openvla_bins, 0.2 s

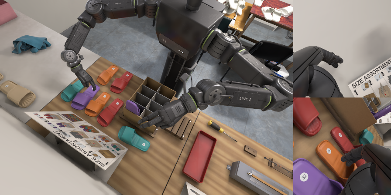R -360 -74 937, -19 62 76, 87 47 -16, 81, tips 12 -8 104, 20 87 105, 5 86 105, -9 34 55, -18 33 50. L 13 66 505, -67 36 65, 57 -31 76, 81, tips 13 10 103, 20 -89 105, 6 -89 105, -8 -34 55, -18 -32 50. Base. Camera 1690, 11 -51 -86

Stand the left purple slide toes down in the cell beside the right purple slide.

127 133 138 128 128 128 255 128 128 128 128 128 128 128 128 128 128 128 128 128 128 128 125 126 128 136 125 122 235 128 120 129 128 133 129 128 132 128 128 128 128 128 128 128 128 128 128
